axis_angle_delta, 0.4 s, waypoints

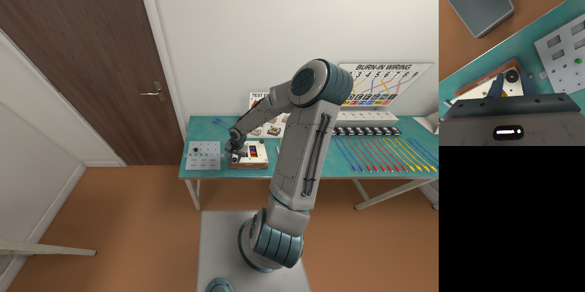R 462 56 889, 1 -1 -100, 43 90 0, 35. Base. Camera 0 149 1572, 63 -1 -78, -1 -100 0

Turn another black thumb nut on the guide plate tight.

position: 0.0 0.0 0.0; rotation: -0.01 0.00 1.00 25.1
base: 0.0 0.0 0.0
